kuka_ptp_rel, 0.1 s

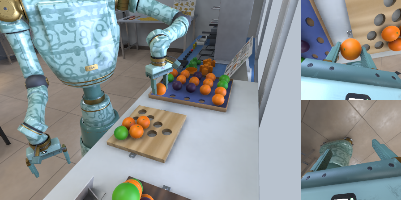R joints 5 -1 8 85 32 -105 25, 360 -282 767, 0 0 -100, 0 -100 0, 110. L joints 57 50 -73 113 99 -108 104, 384 225 976, -1 0 -100, 15 -99 -1, 53. Torso joints 450. Base. Camera 1024 -159 1385, -75 39 -53, 49 87 -6

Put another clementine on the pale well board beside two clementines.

L: PTP_REL {A1 1.19, A2 -4.10, A3 -0.44, A4 -4.88, A5 -0.15, A6 -0.38, A7 1.69}
L: GRIP(50.4)
